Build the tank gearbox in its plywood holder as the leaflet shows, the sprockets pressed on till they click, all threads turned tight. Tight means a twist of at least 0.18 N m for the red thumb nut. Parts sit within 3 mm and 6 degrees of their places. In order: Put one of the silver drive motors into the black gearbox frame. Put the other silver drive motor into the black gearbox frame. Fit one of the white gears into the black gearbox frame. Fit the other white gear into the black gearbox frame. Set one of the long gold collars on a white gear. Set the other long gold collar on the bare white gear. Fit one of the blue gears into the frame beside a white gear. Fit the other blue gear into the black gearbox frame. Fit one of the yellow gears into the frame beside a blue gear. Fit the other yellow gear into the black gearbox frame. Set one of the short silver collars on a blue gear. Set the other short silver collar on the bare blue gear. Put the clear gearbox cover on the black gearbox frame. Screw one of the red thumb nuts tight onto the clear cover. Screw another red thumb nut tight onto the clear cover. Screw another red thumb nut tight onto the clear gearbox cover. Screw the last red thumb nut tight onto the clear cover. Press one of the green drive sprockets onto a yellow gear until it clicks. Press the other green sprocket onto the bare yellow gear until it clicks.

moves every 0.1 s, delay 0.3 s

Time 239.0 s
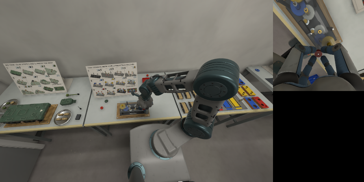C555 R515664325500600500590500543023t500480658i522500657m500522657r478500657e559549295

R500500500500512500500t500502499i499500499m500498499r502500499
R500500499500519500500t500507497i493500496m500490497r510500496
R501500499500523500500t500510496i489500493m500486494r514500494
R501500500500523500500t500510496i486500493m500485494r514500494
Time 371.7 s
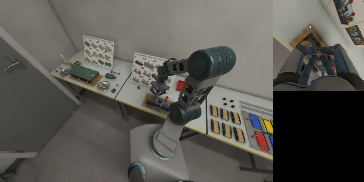C555 R545664359500600500594500465019t500481657i520500656m500520657r481500657e560548310

Ri481500490m500478488
hold
Rt500509496i486500493m500483492r512500494
Rt500503499i495500498m500494498r504500498
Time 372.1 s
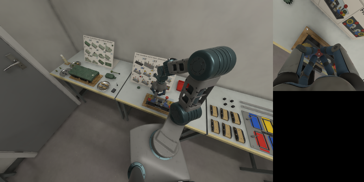C555 R544664359500600500589500454020t500482657i521500657m500521657r482500656e560547310

Rt500499500i501500500m500501500r499500500
Rt500497500i503500500m500503500r497500500
Rt500496500i504500500m500504500r496500500
hold
Ri501500500m500502500
Ri499500500
R500498500t500498500i500500501r498500501
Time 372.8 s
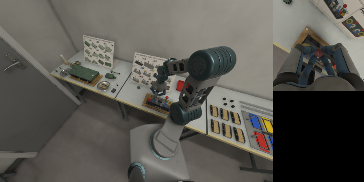C555 R545664359500600500588500453028t500478657i525500657m500525658r478500656e560547310

R500491500t500497500r498500501
R497483502500499500500r497500501
R486483512500492500500i501500500m500501500
R474489523500482500500t500498500i502500500m500502500r497500500
R464501532500471500500r498500500
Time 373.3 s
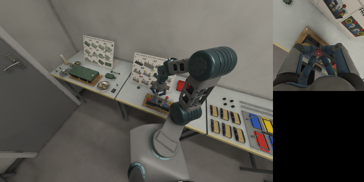C555 R545662359500600500588500453031t500475657i525500658m500525658r476500657e561547308

R460511535500463500500i501500500
R458517536500459500500
R457517536500458500500
R458517536500459500500
